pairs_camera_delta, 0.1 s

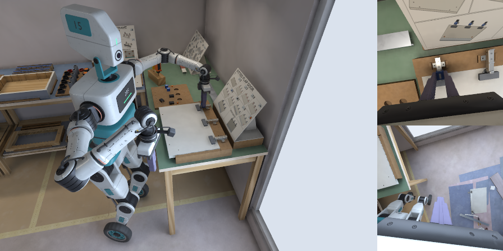R -145 170 963, -1 77 64, -19 62 -76, 0. L 104 -154 1675, -1 77 64, 21 63 -75, 24. Base. Camera 1028, 1 -77 -64

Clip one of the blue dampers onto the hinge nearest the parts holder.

R: position x=+0 y=+0 z=+0 | L: position x=+0 y=+8 z=+7 rotation rx=+0.0 ry=+0.1 rz=-0.1 grip=-24 | base forward=+0 left=+0 turn_left=+0.0
